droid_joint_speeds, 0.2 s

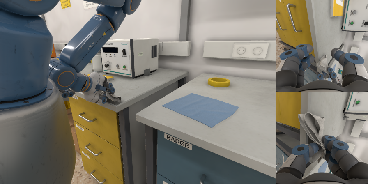R joints 26 70 15 143 25 -105 -18, 377 -232 927, 70 -46 -54, 45 -29 84, 0, tips 0 -12 115, 15 8 119, -16 7 119. L joints 29 77 39 126 4 -46 97, 448 -71 947, 58 -58 -57, 40 -41 82, 40, tips 0 32 116, 15 -30 117, -15 -30 117. Torso joints 298. Camera -198 -318 1135, 93 -7 -35, -9 -100 -4

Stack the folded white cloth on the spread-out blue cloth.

[0.04, -0.27, 0.16, 0.11, 0.20, 0.16, -0.04, 1.00, 0.000, 0.000, 0.000, 0.000, 0.000, 0.000, 0.000, 0.000, 0.000, 0.00, 0.00, 0.00, 0.00, 0.00, 0.00, 0.00, 0.65, 0.000, 0.000, 0.000, 0.000, 0.000, 0.000, 0.000, 0.000, 0.000, 0.000]
